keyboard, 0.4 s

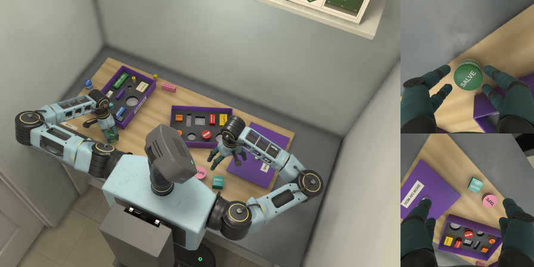R 150 1356 699, 0 100 0, -95 0 -33, 112, tips 19 -66 131, 19 66 131, -19 66 131, -19 -66 131. L -344 1503 888, 6 99 -11, -48 12 87, 53, tips 18 34 131, 19 -35 131, -19 -35 131, -19 35 131. Base. Camera 1555, 3 86 51, 100 -3 0

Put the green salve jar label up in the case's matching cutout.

L> f2 s1 x2 thumb 0 -3 0 index 0 3 0 middle 0 3 0 ring 0 -3 0
